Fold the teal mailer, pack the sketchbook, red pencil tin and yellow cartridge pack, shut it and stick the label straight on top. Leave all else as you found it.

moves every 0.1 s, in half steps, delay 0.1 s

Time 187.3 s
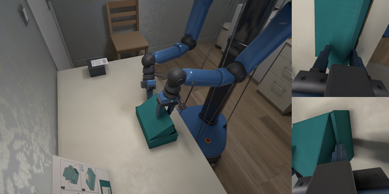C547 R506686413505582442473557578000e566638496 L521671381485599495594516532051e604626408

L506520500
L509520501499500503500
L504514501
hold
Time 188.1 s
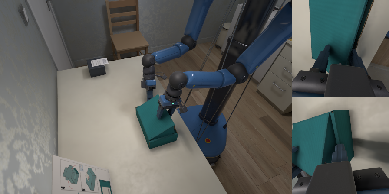C547 R506686413505582442473557578000e566637496 L523676381482598494593519531051e608629409

L506520500502500495500
L506516500509500478500
L504510499513500464500
L502508499513500459500
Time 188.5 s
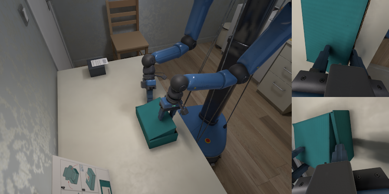C547 R506686413505582442473557578000e566638496 L525680382487599496594514532051e608629409

L502510499513500464500
L504518499509500476500
L504524499504500488500
L504526499502500493500
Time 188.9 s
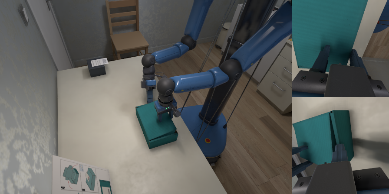C547 R506686413505582442473557578000e566637496 L525681382510599504594489532052e595620405

L502522499
L502518499
L500516500
hold
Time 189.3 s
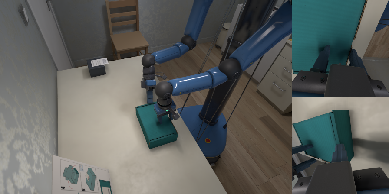C547 R506686413505582442473557578000e566638496 L526685382513599504594487532051e594619404

hold
hold
R500488500 L502490499
R498468505503498503510 L501472497502498499493
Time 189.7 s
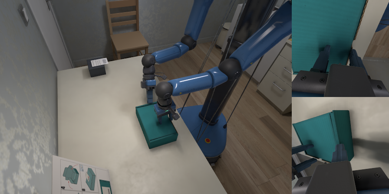C547 R506686413505582442473557578000e566637496 L526685382512599504594487532050e594619404

R475464532502484518507 L495468493501486502500
R455472566504470530509 L493478492499474504486
R446482582506466536500 L488486489499472504500
R443492585508468535503 L487492486499474504489
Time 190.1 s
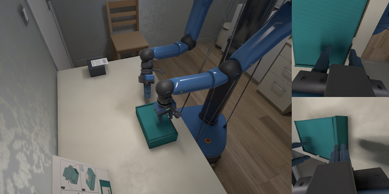C547 R501679420501583445457551575010e567638497 L525680381510599506590488541039e594619404

R440496584509472533500 L485494482500474506500
R438498583509474533513 L483496482500474506493
R440498582511474532500 L483496482499476504500
R440496584512474534504 L485494482499476504492
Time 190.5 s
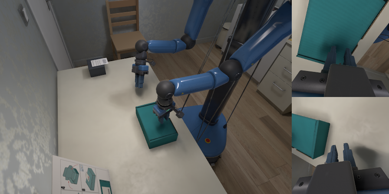C547 R488678439492585449431532565018e566638500 L522679377505600507581492559021e593618402

R440496584512474534500 L485494482500476506500
R440496584514474533504 L486494484500476506495
R440496584514474533500 L486496484499476504500
R440496584514472533504 L483496482499474504493
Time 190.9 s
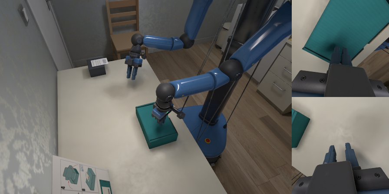C547 R475677457480586453414507550026e564638502 L518678373500600508569495573007e592616399

R440496584514472533500 L483496481500474506500
R438496583512474534500 L485496482500474506500
R440494582514472535500 L487494481500474506500
R440492584515472537500 L485492482500474506500
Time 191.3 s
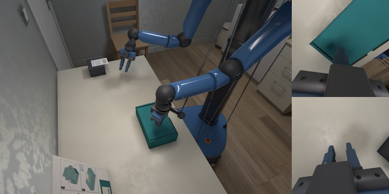C547 R462676476468584456407480530030e560637505 L515677369494600507553497585000e591615397

R440492582514472535500 L483494481500474506500
R442492582514470535500 L485494482499472504500
R440490582517468536500 L485494482499472504500
R440490582518470538500 L485494482500472506500
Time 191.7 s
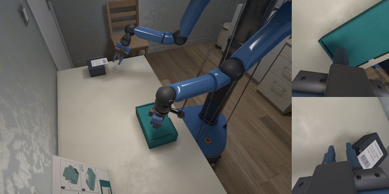C547 R449675494456578456412453506030e554635509 L511676365489599505534499594000e590613396

R440488582516468539500 L485494480500472506500
R446488576516470535500 L487494481500474506500
R467492545512482521500 L492496490499484504500
R490496514
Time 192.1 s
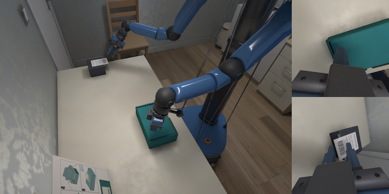C547 R436672512446570453430432479030e544631516 L508674361483599502514500599000e589612394

R500498500501500502500
hold
hold
L500498500
